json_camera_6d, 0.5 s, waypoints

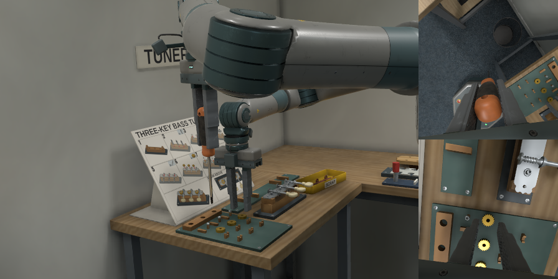R 89 186 1286, 7 98 19, 82 5 -58, 34. L -3 3 930, 7 98 19, -44 -14 89, 33. Base. Camera 475, -6 -98 -19
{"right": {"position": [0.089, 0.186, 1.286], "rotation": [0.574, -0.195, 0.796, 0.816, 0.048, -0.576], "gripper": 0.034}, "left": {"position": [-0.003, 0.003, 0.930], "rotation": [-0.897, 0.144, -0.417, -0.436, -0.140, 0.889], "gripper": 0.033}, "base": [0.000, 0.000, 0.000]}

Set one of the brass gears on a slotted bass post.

{"right": {"position": [0.090, 0.212, 1.292], "rotation": [0.581, -0.192, 0.791, 0.811, 0.059, -0.582], "gripper": 0.034}, "left": {"position": [-0.002, 0.002, 0.930], "rotation": [-0.897, 0.143, -0.417, -0.436, -0.140, 0.889], "gripper": 0.023}, "base": [0.000, 0.000, 0.000]}
